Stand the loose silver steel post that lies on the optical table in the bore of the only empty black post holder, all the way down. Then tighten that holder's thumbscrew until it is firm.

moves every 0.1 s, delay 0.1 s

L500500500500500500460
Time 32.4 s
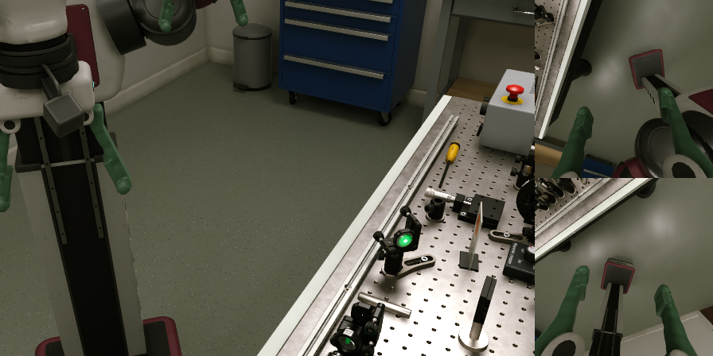C532 R451582369500600500404500471100e403546401 L477568462500600500404500471100e506522514

L503503496499499500460
L509507491498498501460
L517512483496496502460
L524517476495495503460
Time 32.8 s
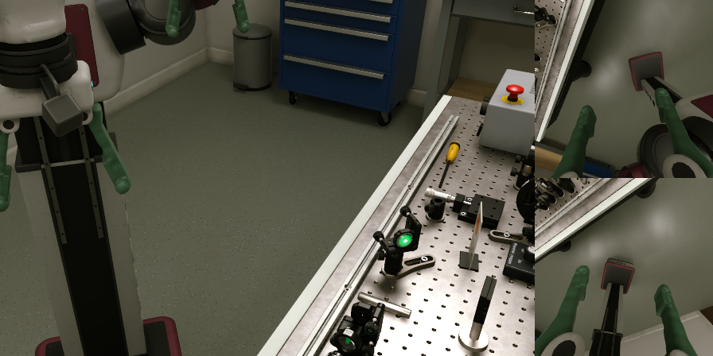C532 R450582369500600500404500471100e403546402 L479570460499600498405498469087e508524513

L529522471494493503460
L532525467492492502460
R499500500 L529523468492492502465
L523519474494493501500e513526488
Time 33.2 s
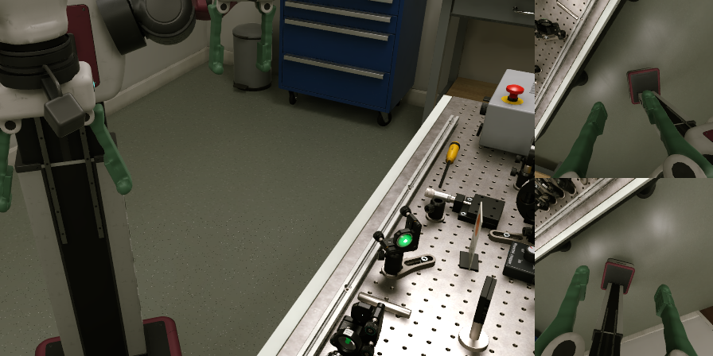C532 R451582369500600500404500471100e403546402 L492580447494599487409490460052e522540504

L519516478496494500500e510529487
L519516477495494500500
L524521469495492500500
L529527464495490500500
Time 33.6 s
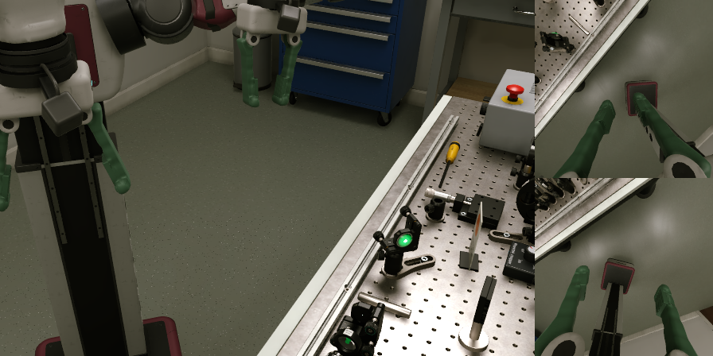C532 R450582369500600500404500471100e403546401 L502588436494598480414485451030e528555497

L530529461496489501500
L530529462497488500500
L528528462497488499500
L527528463498488498500
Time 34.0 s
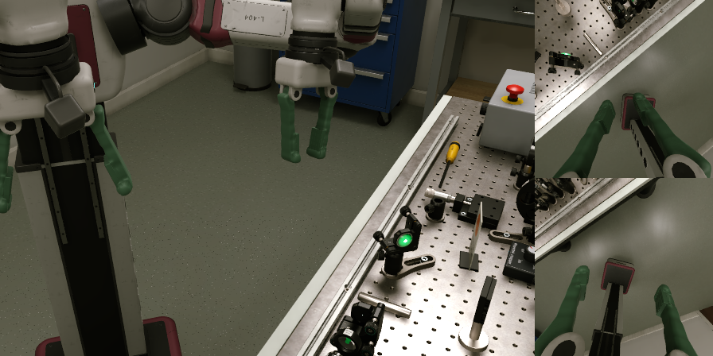C532 R451582369500600500404500471100e403546401 L515601419496597474424481438030e530576484

L528530464500487498500
L529533466502486498500
L530536470505486497500
L528537477508486497500
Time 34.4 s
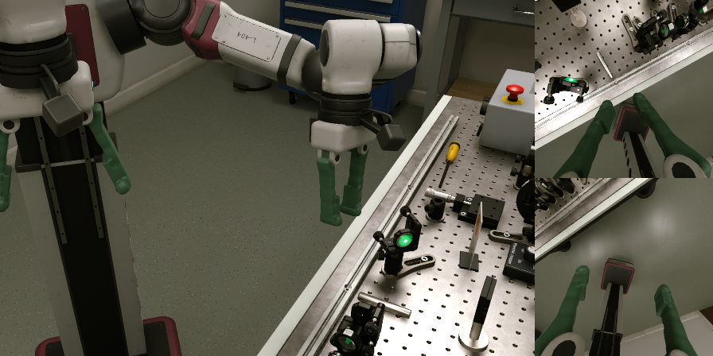C532 R451582369500600500404500471100e403546401 L528615404502597477437483424030e525589471

L524536487510486498500
L518532496509488498500
L512524501507492498500
L507515503505495498500
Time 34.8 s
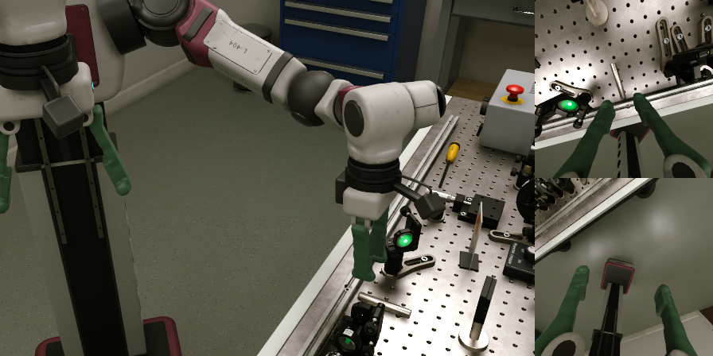C532 R451582369500600500404500471100e403546401 L537631399506599492452496412030e519594459

L503506502
L501501501501499499500
hold
hold
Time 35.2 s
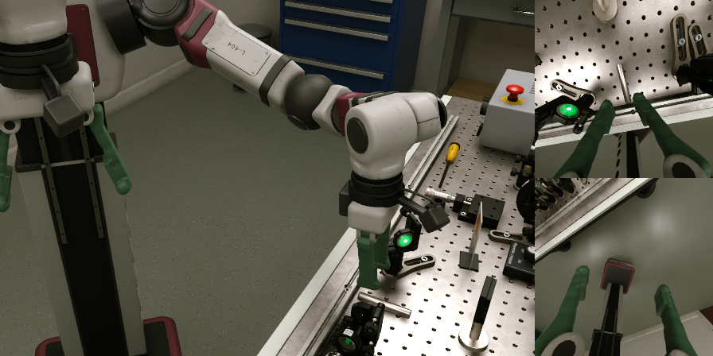C532 R451582369500600500404500471100e403546401 L539634400508600496455500411030e518595457

L501504498497501495500
L501509497494501490500
L501513498493501488500
L501514498494501487500
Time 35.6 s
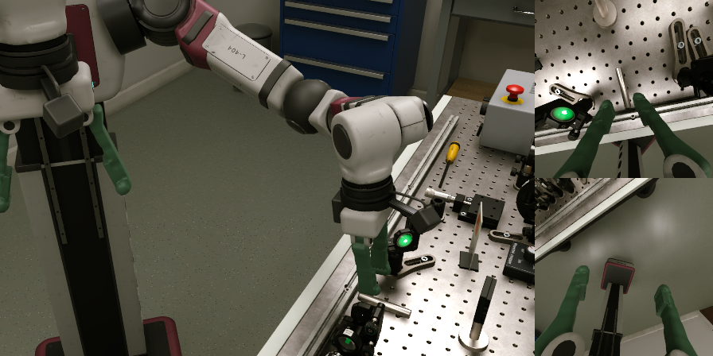C532 R451582369500600500404500471100e403546401 L539636399518598491454500411030e518598460

L501515498495501490500
L500516498497501494500
L500513499
L500509500
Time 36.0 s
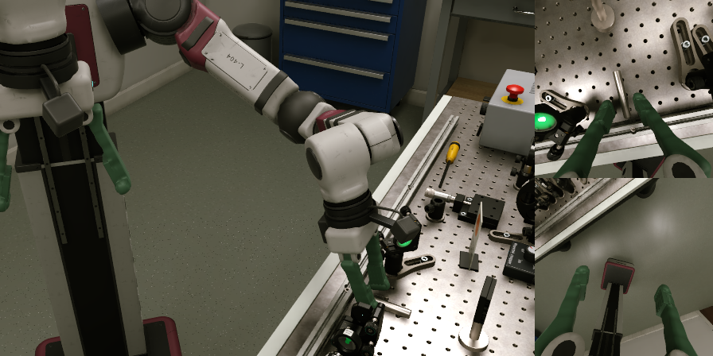C532 R451582369500600500404500471100e403546401 L539643398530594485453501412030e516606464

hold
hold
hold
L500503501500500500470
hold
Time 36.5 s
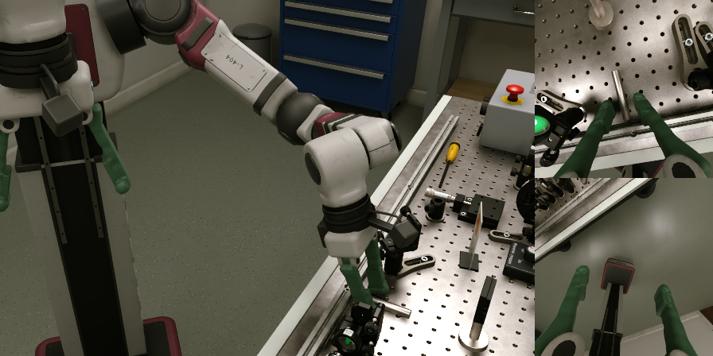C532 R450582369500600500404500471100e403546401 L539644398530594484453500412030e515607465

hold
R501500500
hold
hold
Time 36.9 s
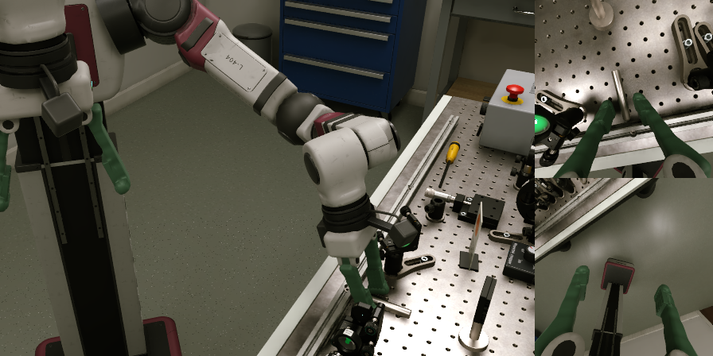C532 R450582369500600500404500471100e403546401 L539644398531594484453500412028e515607465

hold
hold
hold
hold
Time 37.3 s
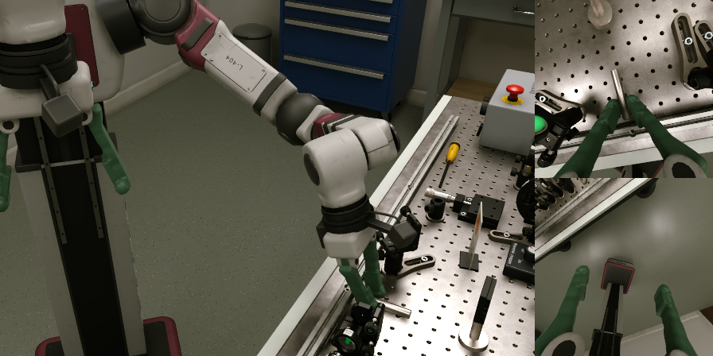C532 R450582369500600500404500471100e403546401 L539645398531594484453500412011e515607465

hold
L501501500
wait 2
R506507497502501495460 L500491501500498502500
R512515495505502490460 L498481501500496505500
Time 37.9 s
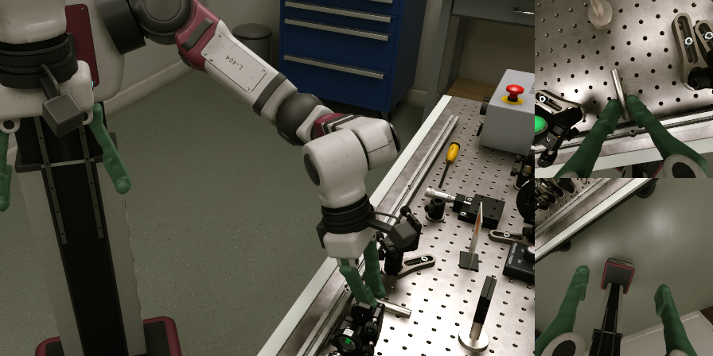C532 R451582369500600500404500471100e403546402 L539645398531594484453500412011e515607465

R516525494510503484460 L493476501499491511500
R519531495514504479500 L487475504498486517500
R520536497516505475460 L483477508497485521500
R518537501517506472460 L482481513497485522500
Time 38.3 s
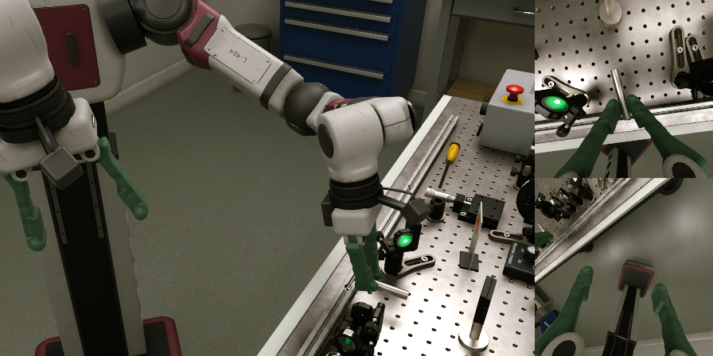C532 R458592368522596514406525477086e401554397 L536635400517597485466492406011e519600464

R514537506517507471460 L482483518498486522500
R511536509516507471460 L483485521499486522500
R507532511514508473463 L486487525499485523500
R504526512511508477500 L491488528499485522500
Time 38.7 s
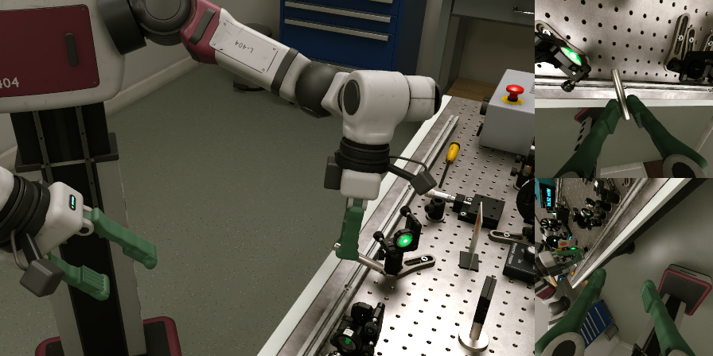C532 R464609369561572532424565498051e391585394 L528628406488598482493481402011e523595471

R503519510508506483500 L498489531499484521500
R502512507506505489500 L505489532499482520500
R501506504503503494500 L514490532499481518500
L522490531499480516500
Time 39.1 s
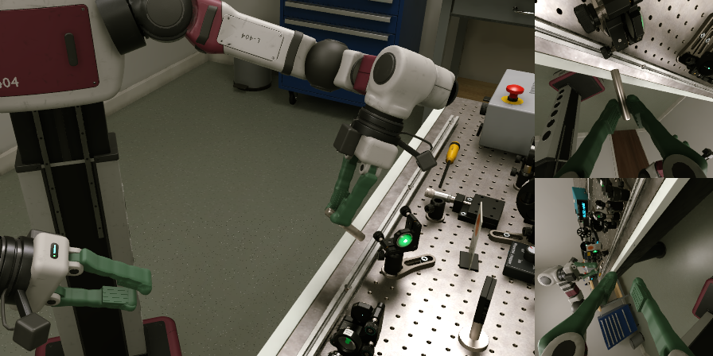C532 R466618373581548533445582515023e385605400 L527622419463589474524482405011e527590487

L529491528498478514500
L535493526497477512500
L539495524496476509500
L540496521496475507500
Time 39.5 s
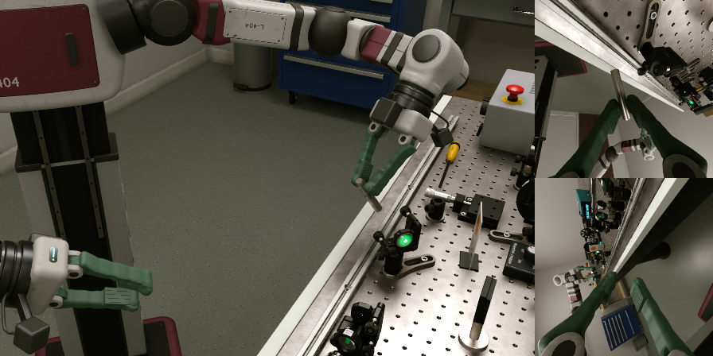C532 R466618374582547533447583516023e385606401 L540619433456579457557488419011e528581503

L540497519495476506500
L539498518494476506500
L537500516493475506500
L535502514493475505500
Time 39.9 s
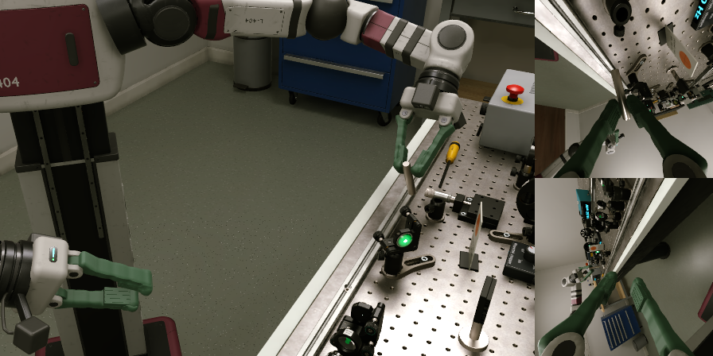C532 R466618374582547533447583516023e385606401 L558617442468570436584490447011e526576511

L529504512493476506500
L523506510493477507500
L516507506493482507500
L509506503495487506500
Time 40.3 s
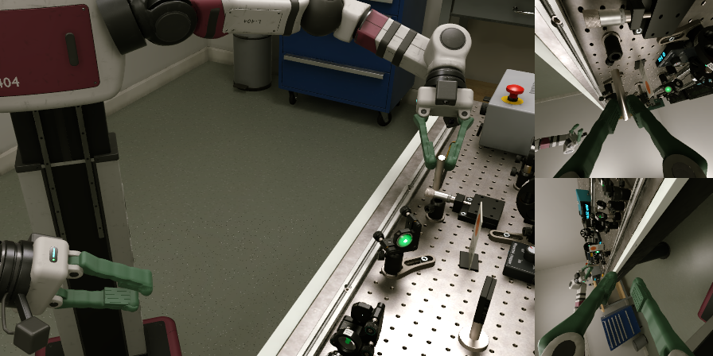C532 R466618374582547533447583516023e385606401 L571619448489561421598495482011e524577518

L503503500
L500500499499498501500
hold
hold
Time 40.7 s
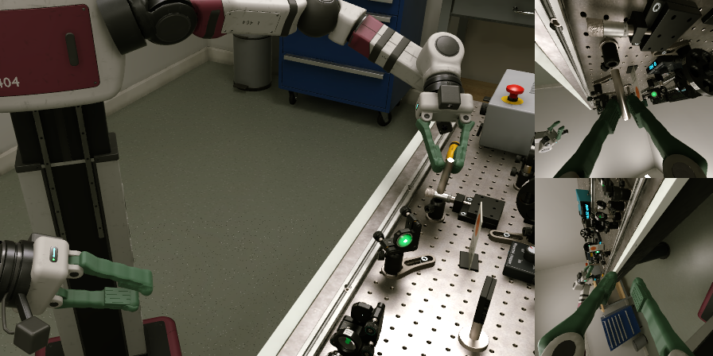C532 R466618374582547533447583516023e385606401 L574620449495556417600500495011e523578520

L499500500
hold
L499501500
L498504499500500499500
L497506497
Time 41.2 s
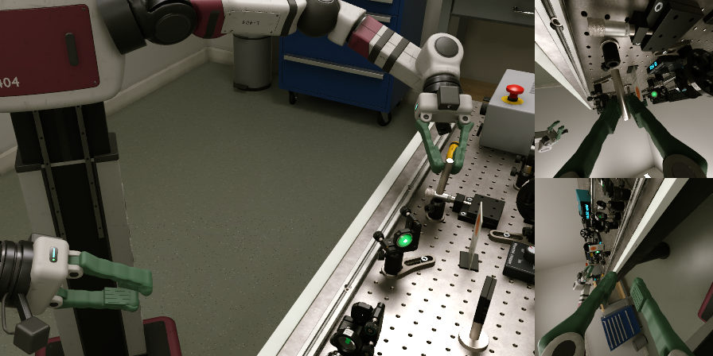C532 R466618374582547533447583516023e385606401 L574621449495556417600500494011e523579520

L498506498
L499504500
L500503501
L500502500
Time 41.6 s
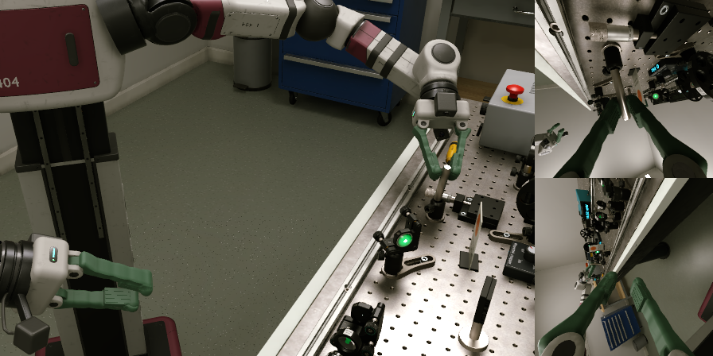C532 R466618374582547533447583516023e385606401 L573623448496556417600500495011e522580520

L500501499
L499501498
L499501497
L500501498500501500500
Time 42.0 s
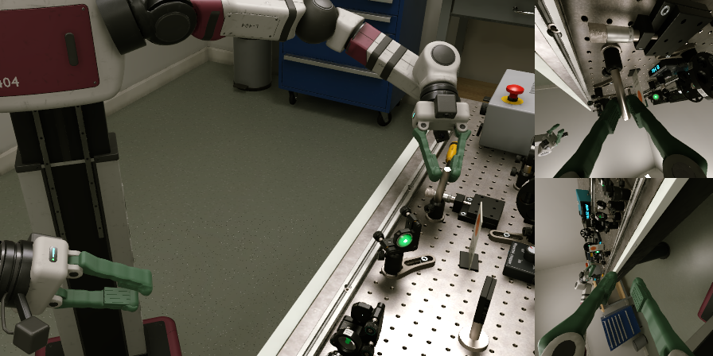C532 R466618374582547533447583516023e385606401 L573624447496556417600500495011e522582520

L500500501496501500500
L500499503492500500500
L500500505490499500500
L500500506489500501500
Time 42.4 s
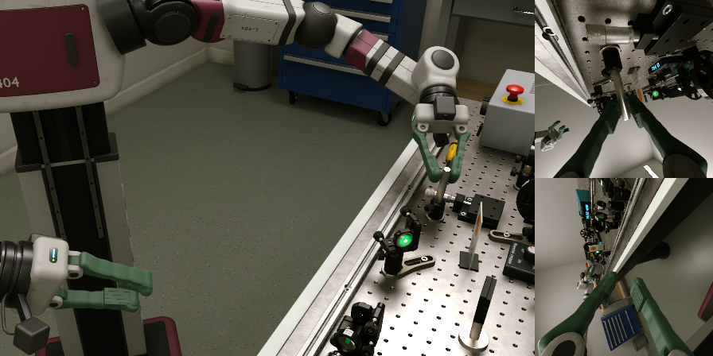C532 R466618373582547533447583516023e385606401 L573624448495550413600499494011e522584520

L500500505489500501500
L500501504490500501500
L500501503493500500500
hold
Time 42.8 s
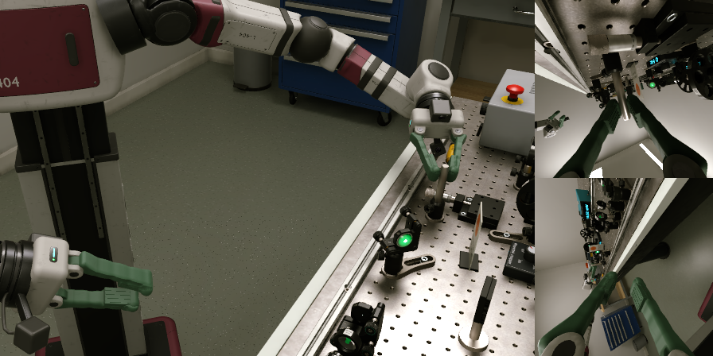C532 R466618374582547533447583516023e385606401 L573625450495535407600499494011e520591520

L499499500500500500500
hold
L500500500
L500505500
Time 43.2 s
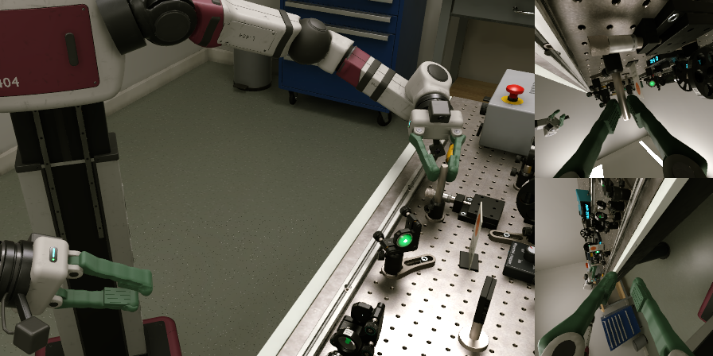C532 R466618374582547533447583516023e385606401 L573625450495535406600499494011e520592520

L500511500
L500512500
L500511500
L499509500
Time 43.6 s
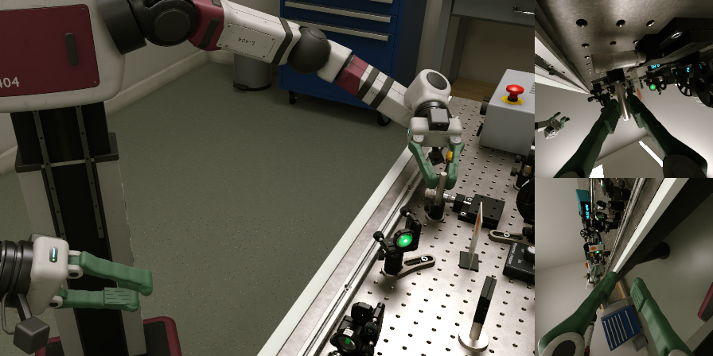C532 R466618374582547533447583516023e385606401 L573629450495534406600499494011e519596517

L499505500500500500525
hold
L500503500
hold
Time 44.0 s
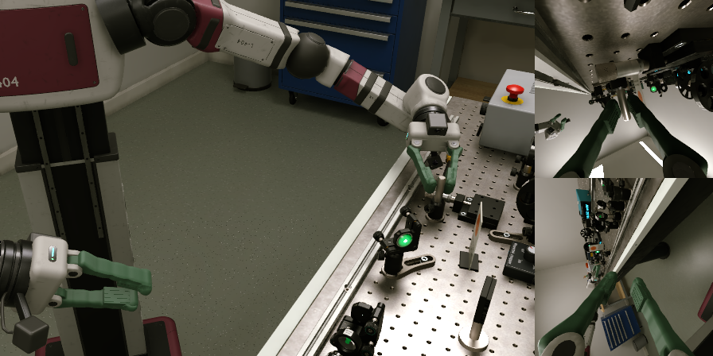C532 R465618374582547533447583516023e385606401 L573631450495534406600499494016e519598516

hold
hold
hold
hold
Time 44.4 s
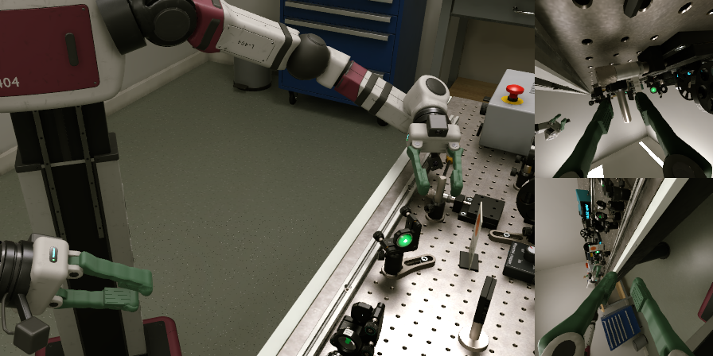C532 R466618374582547533447583516023e385606401 L573631450495534406600499494036e519598516

hold
hold
hold
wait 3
L499495496503502498500
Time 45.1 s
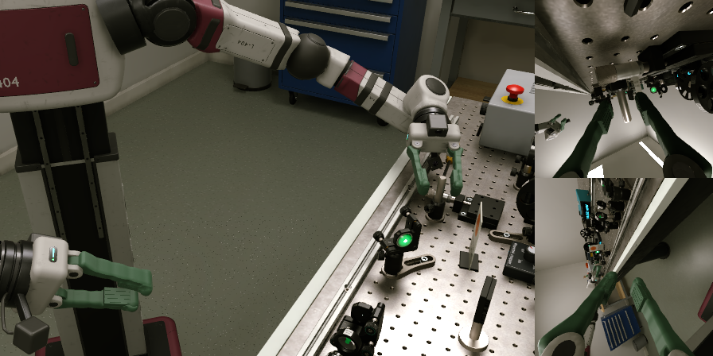C532 R466618374582547533447583516023e385606401 L573631450495534406600499494036e519598516

L499490492507505496500
L497490487512509494500
L495492484515512492500
L495495486517513491500
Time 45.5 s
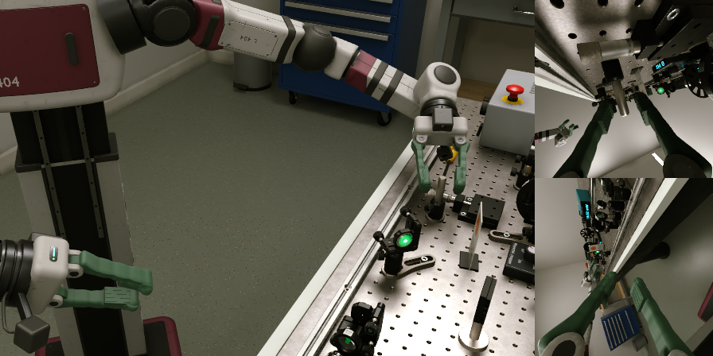C532 R466618374582547533447583516023e385606401 L572628446488547413598493483036e522594514

L494497491518514490500
L494498496518514490500
L495499501518513490500
L496501504519513490500
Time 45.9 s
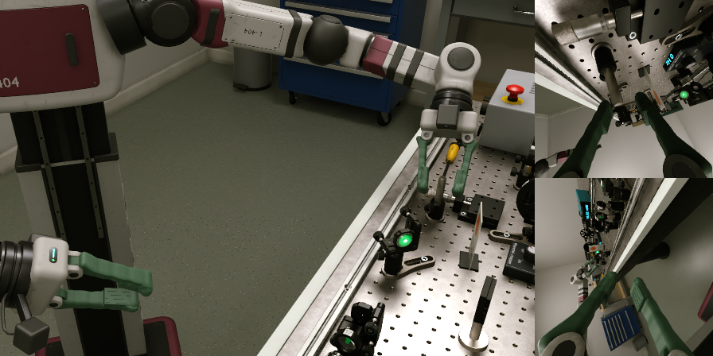C532 R466618373582547532447583516023e385606401 L570627442481571432591487461036e526587506

L497502505519513490500
L500502507518512490500
L502504509518512490500
L505505511519512490500
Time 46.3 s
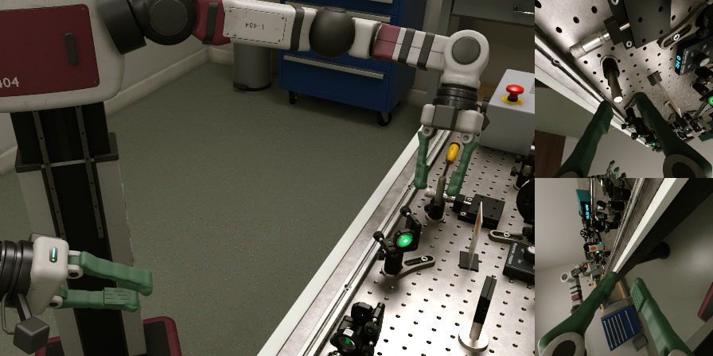C532 R466618373582547533447583516023e385606401 L569628445483589459580488441036e528581500

L507506513519512489500
L509507512518511488500
L510508511517511489500
L507507508514509492500
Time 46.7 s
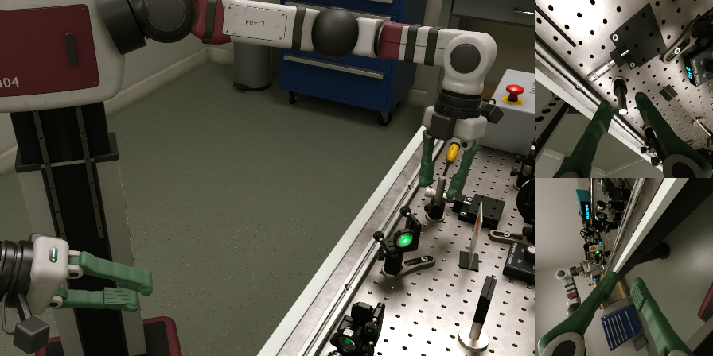C532 R466618374582547533447583516023e385606401 L573631450494599488566495425036e529579494

L504506505510506494500
L502503502505503497500
hold
hold
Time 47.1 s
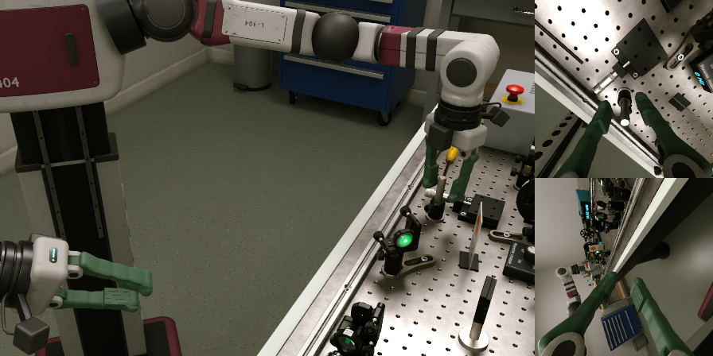C532 R466618373582547533447583516023e385606401 L575633452500600500559500420036e529580490

L499509500500499500500
L499516500500498500500
L500516500
L500513500500499500500
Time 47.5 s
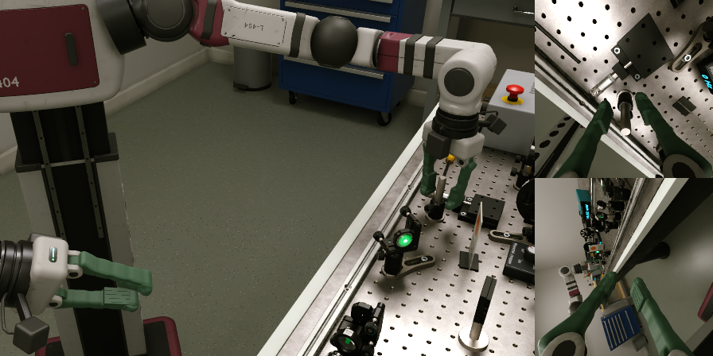C532 R466618374582547533447583516023e385606401 L574637452500600500561500421036e529582490

L499507500
hold
L500499500
L500499500500500500474
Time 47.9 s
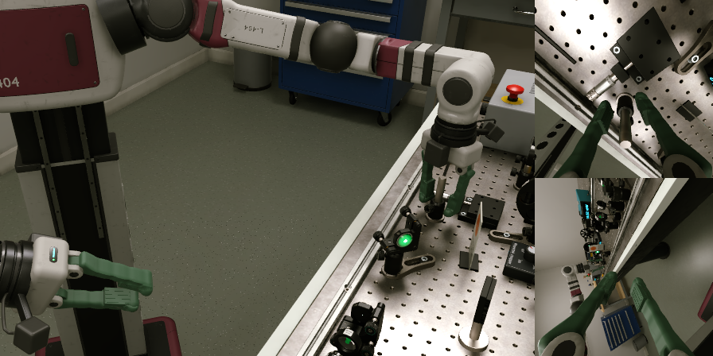C532 R466618374582547533447583516023e385606401 L574640452500600501561500421036e529584490

hold
hold
L500500500
hold
hold
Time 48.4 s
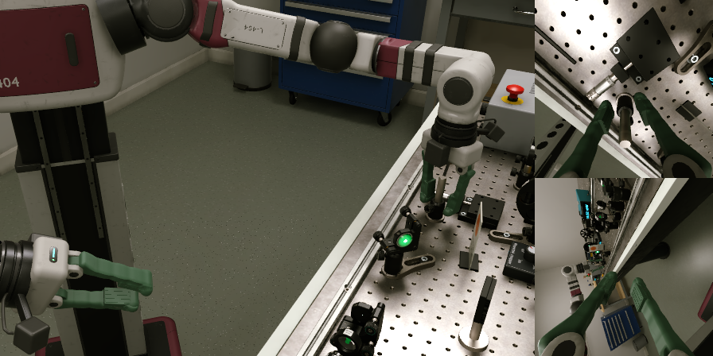C532 R466618374582547533447583516023e385606401 L574640452500600501561500421030e529584489

hold
hold
hold
hold
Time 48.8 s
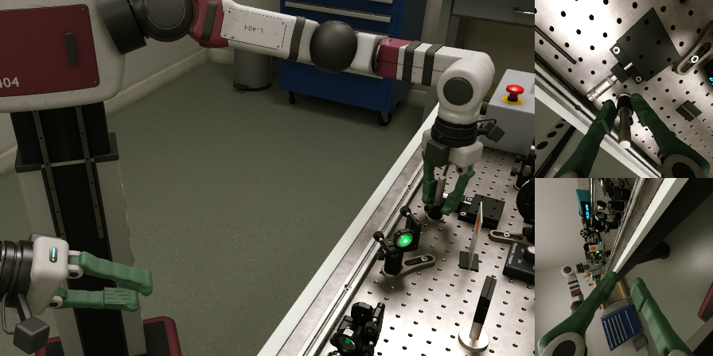C532 R466618374582547533447583516023e385606401 L574640452500600501561500421023e529584489

L500490500
L497480499499500500500
L484475495498502502500
L469475490498505505500
